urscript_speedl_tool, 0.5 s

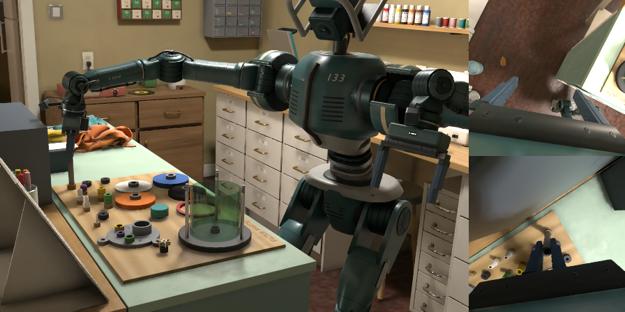R -468 457 1607, -13 99 -1, -18 -2 98, 15. L 335 355 1051, -25 94 -24, -69 0 72, 110. Base. Camera 575, 1 27 96, 100 -2 0

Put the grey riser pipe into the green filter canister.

speedl(in_tool([-0.074, -0.102, -0.132, 0.02, 0.01, -0.16]), a=5) # right
rq_move(239) # right
speedl(in_tool([0.000, 0.000, 0.000, 0.00, 0.00, 0.00]), a=5) # left
rq_move(0) # left
set_base([0.000, 0.000, 0.000])
